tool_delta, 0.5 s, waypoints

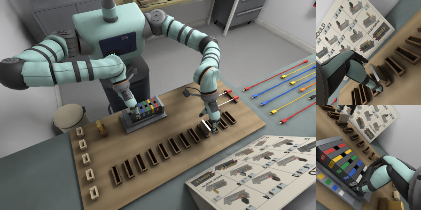R -107 558 374, 1 100 -1, 46 -1 -89, 36, tips 13 6 105, 12 72 105, 5 38 53. L 200 560 314, -1 100 0, -45 0 89, 52, tips 12 6 105, 12 -82 106, 5 -36 62. Camera 646, 0 81 59, 100 1 0

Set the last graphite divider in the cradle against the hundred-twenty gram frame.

R506501509495500500485t500518498i502483499m500500500 L500500499500500500501t500500500i500498500m500500500
